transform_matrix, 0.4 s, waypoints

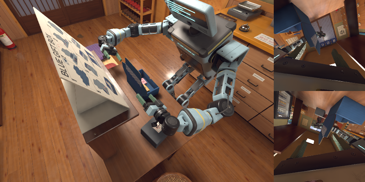R 653 -196 177, 1 100 -9, -82 -4 -57, 89. L 653 186 178, 0 -100 -9, 82 -5 57, 88. Base. Camera 911 533 784, -31 -53 -79, -86 52 -1
right matrix: 0.571 -0.821 0.007 0.653 -0.077 -0.045 0.996 -0.196 -0.817 -0.570 -0.089 0.177; gripper: 0.089
left matrix: 0.571 0.821 0.004 0.653 0.079 -0.050 -0.996 0.186 -0.817 0.568 -0.093 0.178; gripper: 0.088
base: 0.000 0.000 0.000

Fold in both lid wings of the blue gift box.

right matrix: 0.571 -0.821 0.006 0.654 -0.076 -0.046 0.996 -0.196 -0.817 -0.569 -0.089 0.177
left matrix: 0.570 0.822 0.003 0.653 0.078 -0.050 -0.996 0.186 -0.818 0.568 -0.093 0.178
base: 0.002 0.000 0.000
